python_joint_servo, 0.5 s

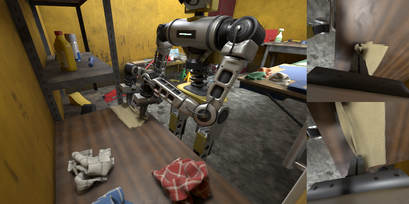R joints -6 23 -14 128 16 -108 113, 314 -229 858, 14 -5 -99, 99 3 14, 2. L joints 23 2 -63 105 18 -101 -19, 304 -76 857, 15 -17 -97, 99 4 14, 2. Torso joints 484. Base. Camera 590 516 1269, -46 -76 -46, -85 52 -2
right.servo_j([-0.106, 0.400, -0.236, 2.240, 0.283, -1.892, 1.975])
right.gripper.move(0.002)
left.servo_j([0.402, 0.031, -1.104, 1.833, 0.320, -1.755, -0.339])
left.gripper.move(0.002)
torso.move(0.484)
base.move(0.000, 0.000, 0.000)

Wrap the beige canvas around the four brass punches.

right.servo_j([-0.135, 0.418, -0.213, 2.382, 0.215, -1.805, 1.983])
right.gripper.move(0.005)
left.servo_j([0.460, 0.035, -1.171, 1.945, 0.164, -1.799, -0.288])
left.gripper.move(0.005)
